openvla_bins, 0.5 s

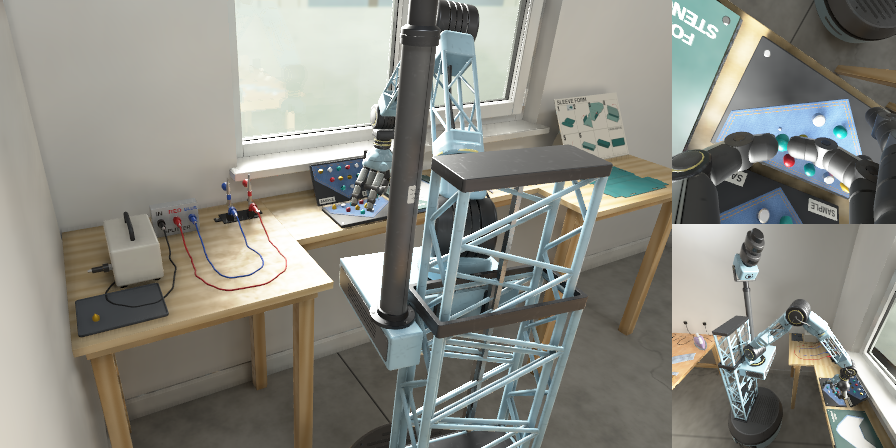R 141 -98 1780, -7 91 41, -56 30 -77, 8, tips 0 -18 158, 30 95 176, 0 13 160, -30 95 176. Base. Camera 773, 3 -89 -46

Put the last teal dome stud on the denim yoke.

127 145 138 128 128 128 0 128 128 128 128 128 128 128 128 128 128 128 128 128 128 128
